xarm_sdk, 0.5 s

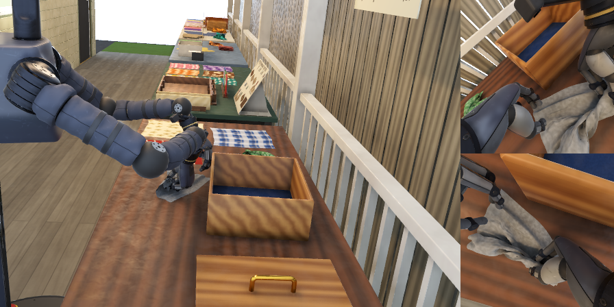R 469 32 34, -60 58 -55, 51 -25 -82, 0, tips 18 38 125, 24 52 126, 5 45 123, -11 43 56, -22 42 51. L 588 124 53, -15 -4 -99, -80 59 10, 28, tips 15 -27 123, 23 -69 125, 6 -71 124, -10 -41 66, -21 -40 59. Base. Camera 152 -1453 686, 32 89 -33, 95 -31 8
right.set_servo_cartesian([469.5, 31.8, 34.2, -123.8, -8.2, 51.7])
right.set_gripper_position(0)
right.move_thumb(17.6, 38.2, 124.6)
right.move_index(23.8, 51.5, 126.1)
right.move_middle(4.8, 45.3, 123.3)
right.move_ring(-10.5, 43.0, 55.6)
right.move_little(-22.1, 42.0, 50.9)
left.set_servo_cartesian([588.3, 123.6, 53.2, 174.3, -7.2, -125.4])
left.set_gripper_position(248)
left.move_thumb(15.3, -26.8, 123.3)
left.move_index(23.4, -69.1, 125.0)
left.move_middle(6.2, -70.6, 124.3)
left.move_ring(-9.8, -40.7, 65.8)
left.move_little(-21.2, -39.5, 59.4)
base.move(0.0, 0.0, 0.0)

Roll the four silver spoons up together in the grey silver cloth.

right.set_servo_cartesian([469.3, 32.0, 34.6, -123.8, -8.4, 51.7])
right.move_thumb(17.1, 56.8, 117.7)
right.move_index(20.7, 39.1, 120.8)
right.move_middle(4.9, 41.1, 121.4)
right.move_ring(-10.8, 43.4, 55.4)
right.move_little(-21.7, 42.0, 50.9)
left.set_servo_cartesian([600.1, 117.6, 27.3, 179.2, -5.1, -128.9])
left.set_gripper_position(308)
left.move_thumb(14.7, -21.7, 124.5)
left.move_index(23.4, -72.1, 125.0)
left.move_middle(6.2, -71.7, 125.3)
left.move_ring(-9.8, -40.9, 65.9)
left.move_little(-21.0, -38.8, 59.1)
base.move(0.1, 0.0, 0.0)
